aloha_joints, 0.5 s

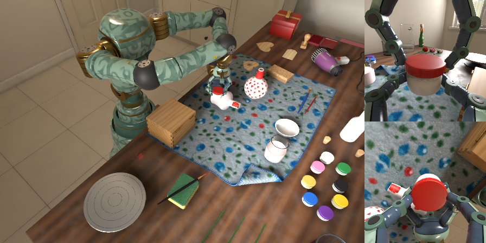R joints 111 4 -85 68 98 -99 -150, 458 58 919, 1 0 -100, -81 -58 -1, 35, tips 0 -19 96, 0 27 97. L joints 105 59 -119 121 -77 -24 -112, 453 55 895, 59 -81 0, -81 -59 0, 28, tips 0 19 96, 0 -20 96. Torso joints 228. Camera 751 -527 1463, -41 52 -75, 79 62 0
[1.840, 1.031, -2.076, 2.118, -1.340, -0.416, -1.959, 0.34, 0.000, 0.019, 0.096, 0.000, -0.020, 0.096, 1.942, 0.061, -1.487, 1.192, 1.718, -1.725, -2.614, 0.42, 0.000, -0.019, 0.096, 0.000, 0.027, 0.097, 0.228]

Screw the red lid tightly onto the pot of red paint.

[1.840, 1.031, -2.076, 2.118, -1.340, -0.416, -1.959, 0.16, 0.000, -0.010, 0.080, 0.000, 0.020, 0.069, 1.937, 0.063, -1.489, 1.197, 1.714, -1.721, -2.612, 0.24, 0.000, -0.013, 0.095, 0.000, 0.018, 0.096, 0.228]
